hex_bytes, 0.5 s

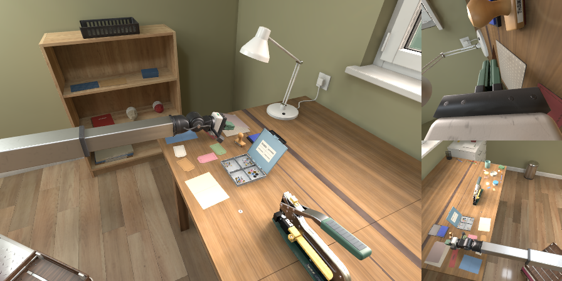R 92 599 943, 87 34 36, -32 94 -12, 2. Camera 1403, 0 59 81, 100 0 0

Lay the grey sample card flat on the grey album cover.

8018BA7FE7937FF7F9993
